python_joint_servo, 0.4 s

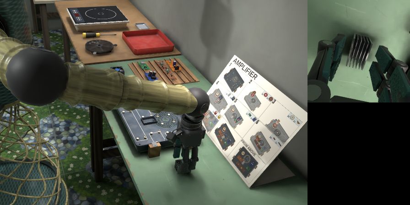R joints 127 63 33 101 103 65 21, 697 -512 50, 0 1 -100, -10 100 1, 52. Torso joints 603. Base. Camera 365 -1292 822, 22 80 -55, 98 -21 8
arm.servo_j([2.217, 1.105, 0.572, 1.756, 1.801, 1.132, 0.358])
arm.gripper.move(0.052)
torso.move(0.603)
base.move(0.000, 0.000, 0.000)

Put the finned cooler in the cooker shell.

arm.servo_j([2.195, 1.095, 0.567, 1.754, 1.788, 1.109, 0.367])
arm.gripper.move(0.022)
